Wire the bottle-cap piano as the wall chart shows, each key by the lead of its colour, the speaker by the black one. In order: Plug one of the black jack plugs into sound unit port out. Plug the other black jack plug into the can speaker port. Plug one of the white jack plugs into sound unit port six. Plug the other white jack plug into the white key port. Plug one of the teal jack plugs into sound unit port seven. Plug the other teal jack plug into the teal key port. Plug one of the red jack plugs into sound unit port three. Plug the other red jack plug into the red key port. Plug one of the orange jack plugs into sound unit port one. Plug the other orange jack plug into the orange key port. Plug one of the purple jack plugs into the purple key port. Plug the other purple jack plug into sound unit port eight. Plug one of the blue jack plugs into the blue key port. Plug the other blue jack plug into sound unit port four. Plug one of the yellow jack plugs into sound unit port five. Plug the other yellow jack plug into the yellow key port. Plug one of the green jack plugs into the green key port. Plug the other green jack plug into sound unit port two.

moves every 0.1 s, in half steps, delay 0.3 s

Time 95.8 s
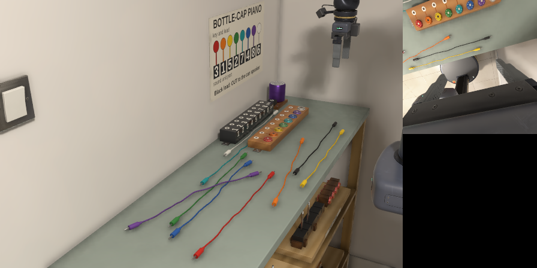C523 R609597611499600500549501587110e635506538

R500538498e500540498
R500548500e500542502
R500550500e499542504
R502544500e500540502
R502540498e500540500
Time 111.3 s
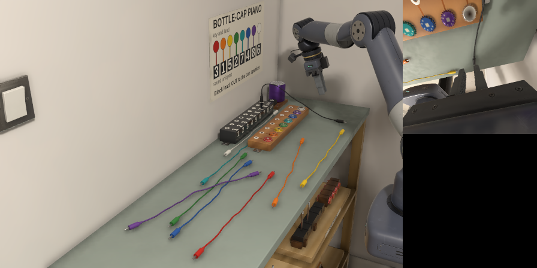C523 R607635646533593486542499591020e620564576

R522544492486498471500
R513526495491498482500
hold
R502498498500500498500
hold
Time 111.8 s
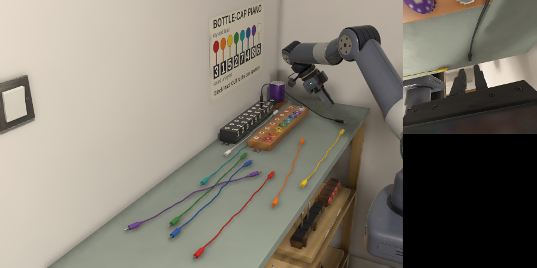C523 R614647644558577475539500592020e614576584

hold
R516518493
R531538490500502502500
R533542488
R527538489500502500500
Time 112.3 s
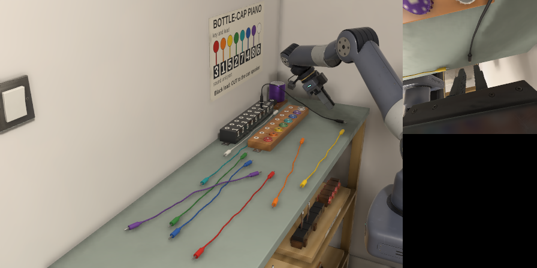C523 R615648644560576475539500592020e613577585

R520532492
R513526495
R507514495
hold
hold
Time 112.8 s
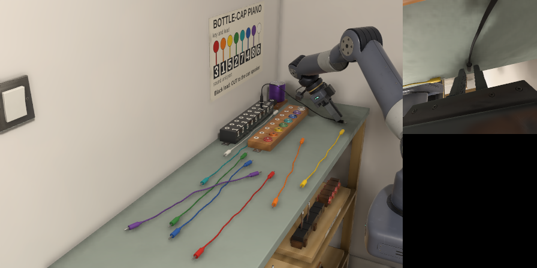C523 R622659642559576474540500591020e616577586

R500498498500500500480
hold
hold
hold
hold
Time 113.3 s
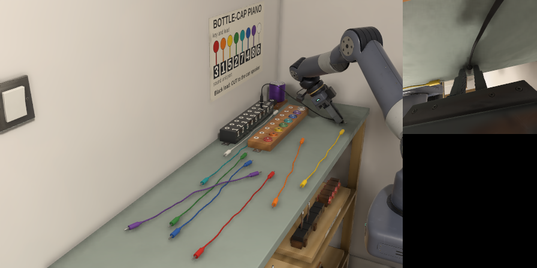C523 R623660641559576474540500591014e616577586

hold
R494474507504500509500
R487448516511502518500
R481436523513502525500
R478436530514502529500
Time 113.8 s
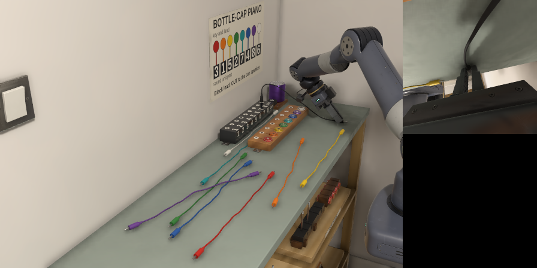C523 R622659641558577474540501592011e616577586

R474436536518502532500
R472434537520502535500
R470436537518502534500
R470436539518502534500
R467440540518502534500
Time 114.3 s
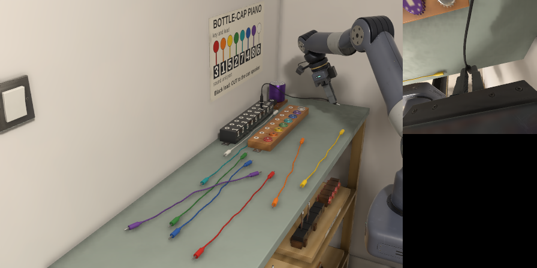C523 R616642650535592485542499591011e621569581

R461446541520502535500
R452458545520502535500
R443468548520502535500
R438486547518502534500
R432498545518502534500
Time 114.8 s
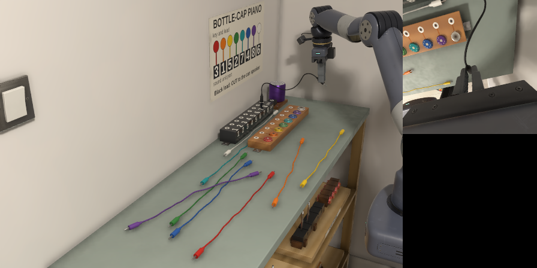C523 R606626661503600501544498590011e626565579

R428508545520502535500
R428512545520502535500
R428516543519502537500
R432520541520502535500
R440528535520502535500
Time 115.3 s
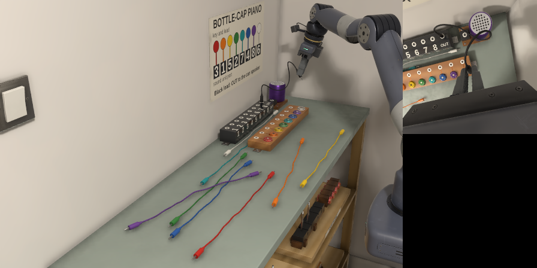C523 R587624673472594517547498588011e626567581

R447540528518502534500
R461550521516502532500
R473558515514502529500
R484562509512502523500
R491560504509502514500
